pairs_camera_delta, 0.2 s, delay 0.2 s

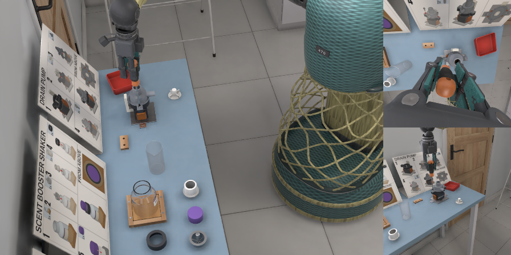R -198 -186 1819, -1 66 75, 20 -74 65, 31. Camera 1433, -6 -68 -73

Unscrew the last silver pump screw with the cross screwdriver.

position x=+3 y=+8 z=-4 rotation rx=-3.1 ry=-32.3 rz=-35.6 grip=-31
